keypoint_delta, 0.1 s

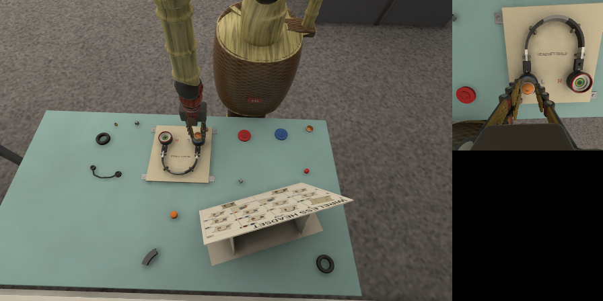R -101 816 504, 0 100 0, -100 0 2, 32. Base. Camera 887, 2 88 47, 100 -2 0

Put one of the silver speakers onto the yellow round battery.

R501499500489501501508501501 B500500500
